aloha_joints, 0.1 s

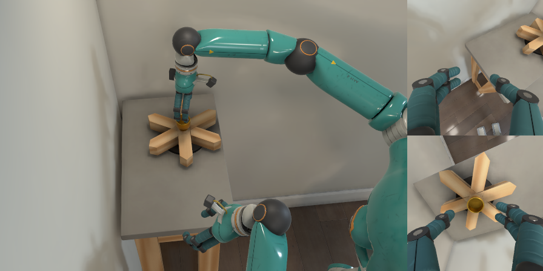R joints 129 51 -94 43 -71 95 106, 676 -255 145, 4 0 -100, -5 100 0, 74, tips 0 -46 145, 12 45 146, -12 45 147. L joints 100 65 -48 127 -118 89 -23, 541 111 150, 66 -17 -74, -25 -97 0, 54, tips 0 36 145, 12 -35 147, -12 -35 147. Torso joints 389. Base. Camera 417 574 1047, 15 -62 -77, -97 -24 0
[1.751, 1.142, -0.845, 2.222, -2.054, 1.557, -0.400, 0.43, 0.000, 0.036, 0.145, 0.012, -0.035, 0.147, -0.012, -0.035, 0.147, 2.254, 0.884, -1.634, 0.746, -1.234, 1.650, 1.855, 0.59, 0.000, -0.046, 0.145, 0.012, 0.045, 0.146, -0.012, 0.045, 0.147, 0.389, 0.000, 0.000, 0.000]

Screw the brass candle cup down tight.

[1.751, 1.142, -0.845, 2.222, -2.053, 1.556, -0.400, 0.43, 0.000, 0.036, 0.145, 0.012, -0.035, 0.147, -0.012, -0.035, 0.147, 2.295, 1.047, -1.630, 1.069, -1.273, 1.545, 2.016, 0.59, 0.000, -0.046, 0.146, 0.012, 0.046, 0.146, -0.012, 0.045, 0.147, 0.389, 0.000, 0.000, 0.000]
